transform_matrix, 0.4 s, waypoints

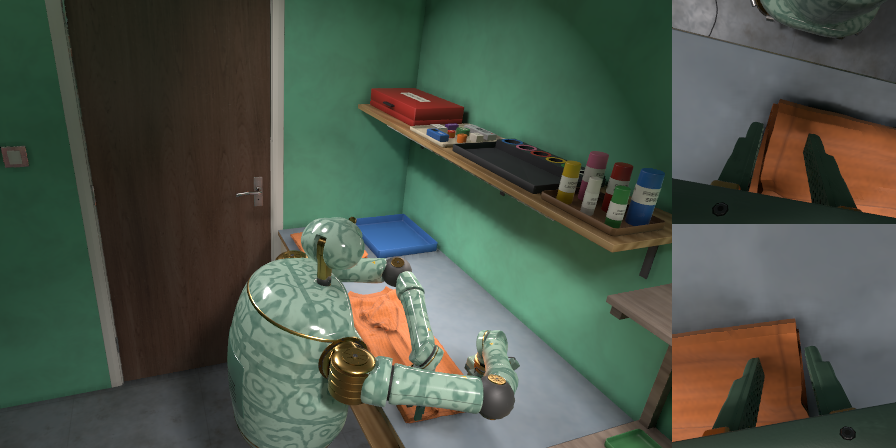R 548 -136 37, 0 9 -100, 2 -100 -9, 38. L 348 -123 39, 0 9 -100, 0 100 9, 38. Base. Camera -287 -1055 1107, 33 85 -42, 94 -34 5
right matrix: 1.000 0.019 0.003 0.548 0.019 -0.996 0.085 -0.136 0.005 -0.085 -0.996 0.037; gripper: 0.038
left matrix: -1.000 0.000 0.003 0.348 0.000 0.996 0.088 -0.123 -0.003 0.088 -0.996 0.039; gripper: 0.038
base: 0.000 0.000 0.000

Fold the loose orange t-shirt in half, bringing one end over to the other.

right matrix: 1.000 0.020 0.004 0.548 0.019 -0.996 0.086 -0.139 0.006 -0.086 -0.996 0.027
left matrix: -1.000 0.000 0.004 0.349 0.001 0.996 0.087 -0.125 -0.004 0.087 -0.996 0.028; gripper: 0.041
